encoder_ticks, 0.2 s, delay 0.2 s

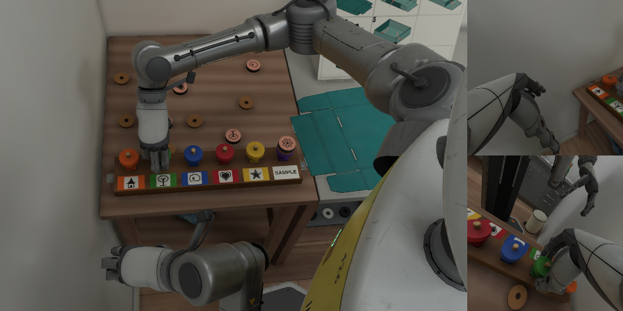R joints 46 50 -56 98 101 -74 -76, 542 -194 847, 1 0 -100, -51 86 0, 49, tips 13 18 134, 25 83 135, 6 84 135, -11 43 71. L joints 2 7 -57 134 -34 -105 80, 410 46 926, 19 -29 -94, -86 -51 -2, 104, tips 9 10 133, 25 -112 135, 6 -113 135, -11 -113 131. Torso joints 791. Base. Camera 202 209 1718, 19 -48 -86, -88 -47 7
2569,2618,1408,3160,3196,1207,1187,49,13,18,134,25,83,135,6,84,135,-11,43,71,2068,2127,1405,3569,1664,853,2953,104,9,10,133,25,-112,135,6,-113,135,-11,-113,131,791,0,0,2048

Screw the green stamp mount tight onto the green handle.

2647,2539,1358,3061,3222,996,894,50,14,18,134,25,83,135,6,84,135,-11,43,70,2068,2126,1403,3569,1662,853,2953,104,9,10,133,25,-112,135,6,-113,135,-11,-113,131,791,0,0,2048
